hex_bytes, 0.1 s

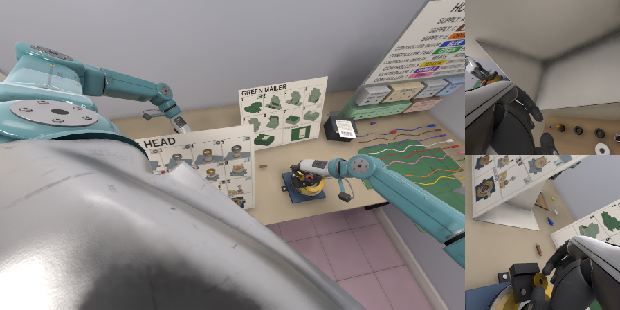R 275 573 247, 1 100 0, -78 0 63, 10, tips 17 31 106, 17 67 108, 6 44 74. L -201 568 415, 0 100 0, -75 0 66, 11, tips 17 -28 107, 18 -66 107, 6 -44 74. Base. Head 39 58. Camera 675, 0 85 53, 100 0 0

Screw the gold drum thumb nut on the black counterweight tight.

8077FA7FD7FD809989EB780080C7F47FF7EE7FD8008007EC800800800800800800E10800800800800800800800800800800800800800800
